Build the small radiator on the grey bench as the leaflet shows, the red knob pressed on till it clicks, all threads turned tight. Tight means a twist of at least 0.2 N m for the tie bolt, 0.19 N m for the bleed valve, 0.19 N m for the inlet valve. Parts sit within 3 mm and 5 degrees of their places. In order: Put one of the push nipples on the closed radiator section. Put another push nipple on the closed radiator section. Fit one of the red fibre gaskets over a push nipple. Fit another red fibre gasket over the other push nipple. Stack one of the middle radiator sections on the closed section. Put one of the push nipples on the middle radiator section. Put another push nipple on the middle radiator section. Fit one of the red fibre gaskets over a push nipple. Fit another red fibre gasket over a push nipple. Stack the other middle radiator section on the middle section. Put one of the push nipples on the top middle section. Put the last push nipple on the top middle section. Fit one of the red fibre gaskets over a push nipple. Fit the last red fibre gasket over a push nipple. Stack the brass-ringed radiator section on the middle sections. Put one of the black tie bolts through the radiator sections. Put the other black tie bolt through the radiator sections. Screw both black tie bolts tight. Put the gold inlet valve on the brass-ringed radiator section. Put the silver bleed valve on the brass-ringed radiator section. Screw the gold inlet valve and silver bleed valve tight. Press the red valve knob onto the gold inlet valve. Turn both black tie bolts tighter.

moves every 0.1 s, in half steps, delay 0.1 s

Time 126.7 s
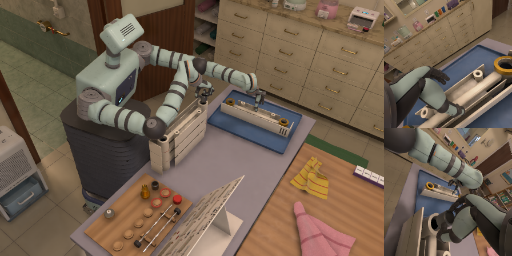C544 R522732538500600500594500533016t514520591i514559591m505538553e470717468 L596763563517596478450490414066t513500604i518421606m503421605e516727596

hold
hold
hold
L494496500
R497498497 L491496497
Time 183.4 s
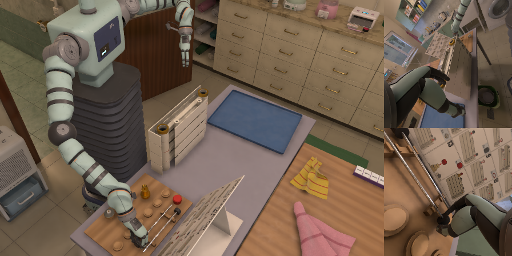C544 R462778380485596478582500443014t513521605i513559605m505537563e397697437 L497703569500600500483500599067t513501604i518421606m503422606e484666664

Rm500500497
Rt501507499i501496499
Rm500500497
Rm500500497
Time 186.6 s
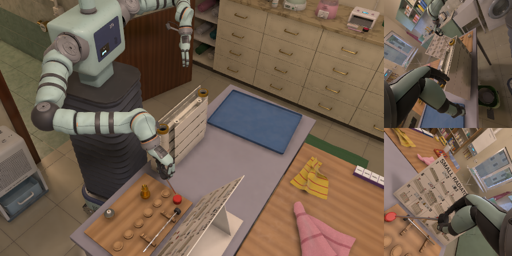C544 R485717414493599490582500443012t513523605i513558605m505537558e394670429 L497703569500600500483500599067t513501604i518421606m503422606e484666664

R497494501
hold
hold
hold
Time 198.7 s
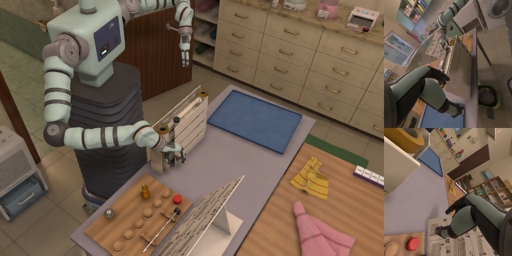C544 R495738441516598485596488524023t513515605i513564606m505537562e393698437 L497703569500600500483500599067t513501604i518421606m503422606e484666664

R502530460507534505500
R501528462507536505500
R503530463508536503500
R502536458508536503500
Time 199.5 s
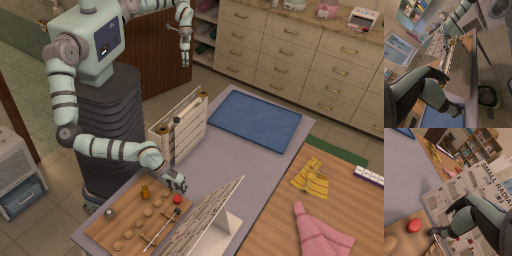C544 R496756422504600493595494469023t513515605i513564606m505537562e400706444 L497703569500600500483500599067t513501604i518421606m503422606e484666664

R501544475507534505500
R502542477505526504500
R500538481504518501500
R500522489
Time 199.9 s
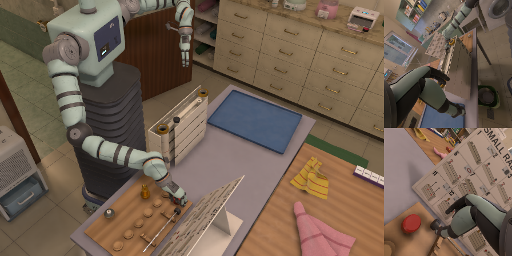C544 R496767416500600499585500447023t513515605i513564606m505537562e407709449 L497703569500600500483500599067t513501604i518421606m503422606e484666664

R497504497500502500500
hold
R497496501
R499500502
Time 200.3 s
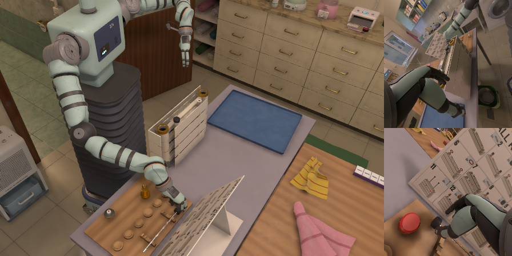C544 R496770415500600500582500443023t513515605i513564606m505537562e409709450 L497703569500600500483500599067t513501604i518421606m503422606e484666665

R501510503
R499520502
R499522502
R499520502
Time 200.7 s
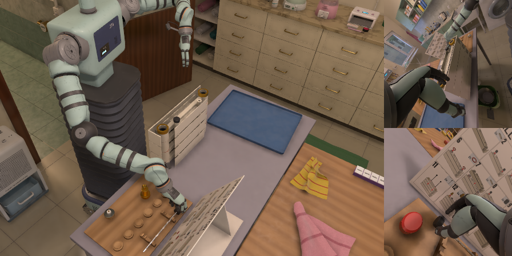C544 R497773415500600500582500443023t513515605i513564606m505537562e410710451 L497703569500600500483500599067t513501604i518421606m503422606e484666665

R497514501
R497508501
R497502501
hold
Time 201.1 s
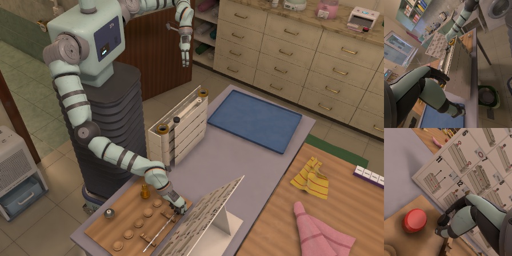C544 R497777415500600500582500443023t513515605i513564606m505537562e412710452 L497703569500600500483500599067t513501604i518421606m503422606e484666665

Rt500504500i500497500
Rt500510500i500491500
Rt500505500i500494500
Rt500505499i500495499m500500499
Rt500505499i500496499m500500498
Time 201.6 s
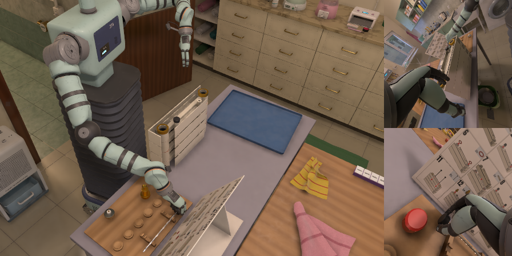C544 R497778415500600500582500443014t513521605i513558606m505537562e412710452 L497703569500600500483500599067t513501604i518421606m503422606e484666665

Rt500506499i500495499m500500497
hold
Rm500500498
Rm500500498
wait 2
R498486499
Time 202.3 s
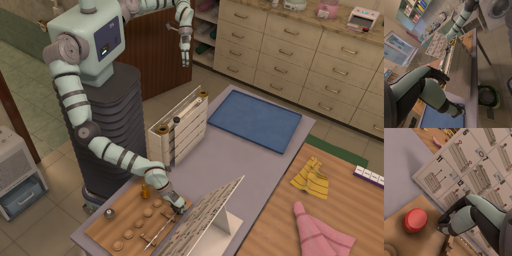C544 R497778415500600500582500443013t513522605i512557605m505537558e412710452 L497703569500600500483500599067t513501604i518421606m503422606e484666665

R498476499
R496466499497500501500
R496458499
R495450496497500501500
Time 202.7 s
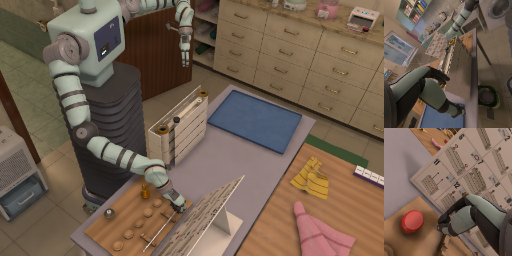C544 R497773414499600499582500443013t513522605i512557605m505537557e410710451 L497703569500600500483500599067t513501604i518421606m503422606e484666665

R492444493497500503500
R491440490497500503500
R488438485497500503500
R484436479497500503500
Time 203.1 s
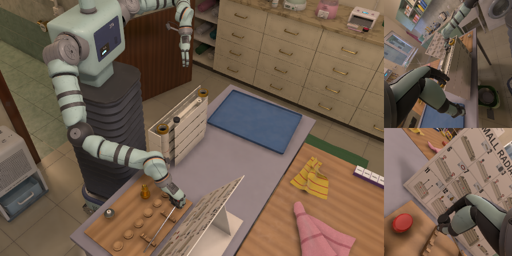C544 R495762413498600497582500443013t513522605i512557605m505537557e406707447 L497703569500600500483500599067t513501604i518421606m503422606e484666665

R481434476497500501500
R477434470495500502500
R472434464
R470436459497500503500
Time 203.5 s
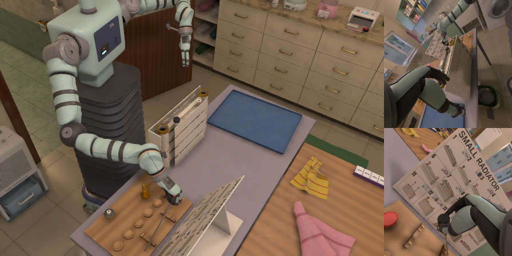C544 R491748407496600494582500443013t513522605i512557605m505537557e402702442 L497703569500600500483500599067t513501604i518421606m503422606e484666665

R468442454497500503500
R465448451495500502500
R461452448495500502500
R458458445497500503500
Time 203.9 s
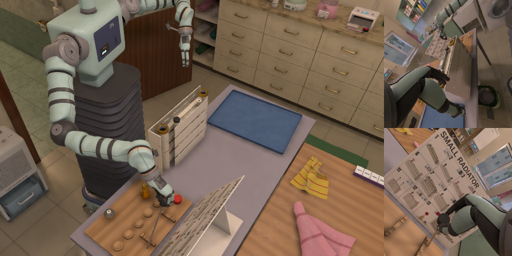C544 R484736397494599491582500443013t513522605i512557605m505537557e397696437 L497703569500600500483500599067t513501604i518421606m503422606e484666665

R460462445497502503500
R469460457
R479454471
R485450484
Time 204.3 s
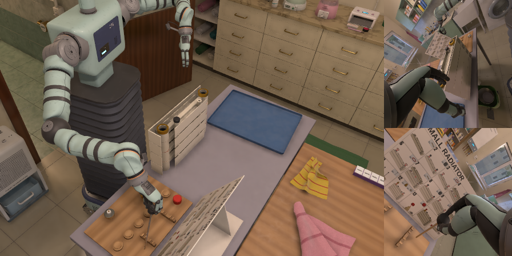C544 R476727385492599489582500443013t513522605i512557605m505537557e394690434 L497703569500600500483500599067t513501604i518421606m503422606e484666665

R489450490
R495460496
R497474501
hold
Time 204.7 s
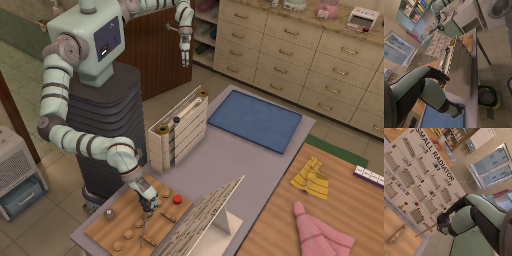C544 R474718382492599489582500443013t513522605i512557605m505537557e393685432 L497703569500600500483500599067t513501604i518421606m503422606e484666664

R499494502
hold
hold
R508478541502484501500t500506499i501494499
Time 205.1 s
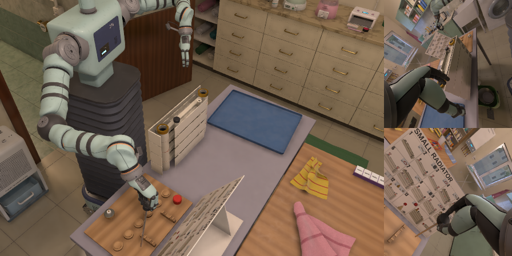C544 R474717382492599489582500443013t513522605i512557605m505537557e393685432 L497703569500600500483500599067t513501604i518421606m503422606e484666664

R519460581504468501500t500511497i502490497m500500499
R523454595504464501500t500514496i502486496m500500498
R525454596504464501500t501514496
R525456594506464502500t501515496m500500498
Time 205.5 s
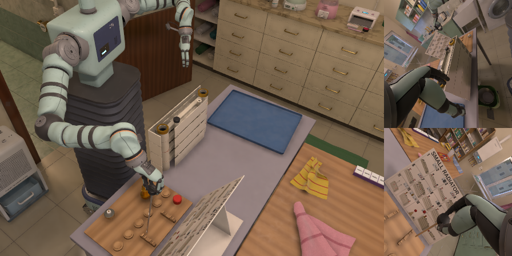C544 R478711395493599489591502459012t512522605i513556605m505537557e392683431 L497703569500600500483500599067t513501604i518421606m503422606e484666664

R525456594508464503500i502486496m500500498
R526456592506464500500m500500498
R526456592506462500500
R524456594506462502500
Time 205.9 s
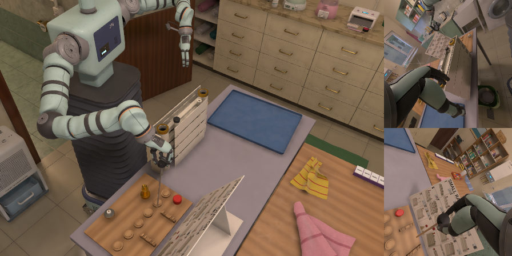C544 R484702416495599491599504485011t512523605i513556605m506537554e395681431 L497703569500600500483500599067t513501604i518421606m503422606e484666664

R523454595506464502500
R525454596506464500500e548492509
R525454594506464500500
R524456592506464502500
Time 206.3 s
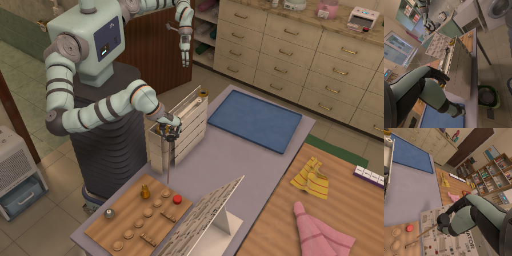C544 R490692436496600493599505513011t512523605i513556605m506537553e403678432 L497703569500600500483500599067t513501604i518421606m503422606e484666664

R524456592506464502500
R524456594506464502500
R524456594506464500500
R524456592506464500500e568484531
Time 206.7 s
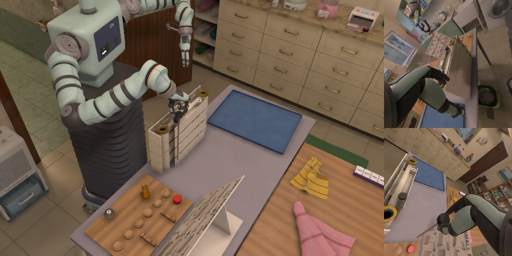C544 R496683457496600495591506540011t512523605i513556605m506537553e415673435 L497703569500600500483500599067t513501604i518421606m503422606e484666664

R524456592506464502500e569484538
R524456592506464502500
R523456589506464500500
R523458589506464500500
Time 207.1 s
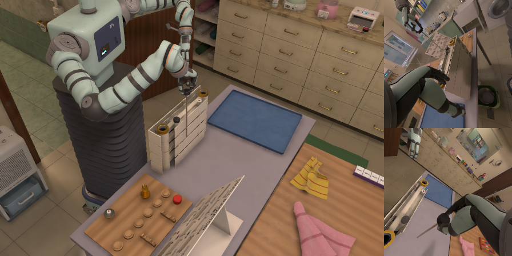C544 R502674477495600498576505564011t512523605i513556605m506537553e430668442 L497703569500600500483500599067t513501604i518421606m503422606e484666664

R522458591506466502500
R523458589506466502500
R521460584504464499500t503514496m500501499
R519468577504464499500
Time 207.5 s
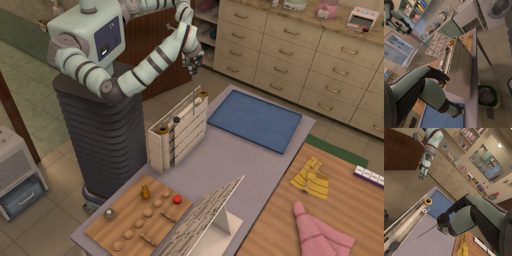C544 R508665497493600501556503583011t512523605i513556605m506537553e444661454 L497703570500600500483500599067t513501604i518421606m503422606e484666665

R516476567506466500500e544480567
R516490567506468500500e539492569
R516508567504470499500
R511528551503476499500
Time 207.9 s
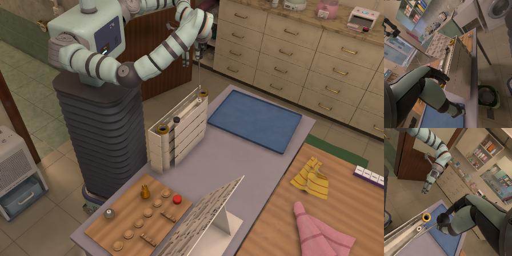C544 R513661514492600503532500595012t514523605i513556605m506538553e454656469 L497703570500600500483500599067t513501604i518421606m503422606e484666665

R506540530503484499500
R500528511502492501500
R496506501
R494496498501500498500
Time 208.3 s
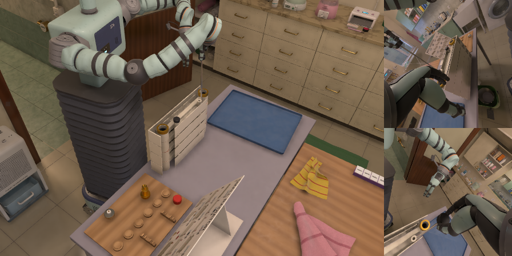C544 R516668522491600503518498598012t514523605i513556605m506538553e457659476 L497703570500600500483500599067t513501604i518421606m503422606e484666664

Rt500514496
hold
hold
hold
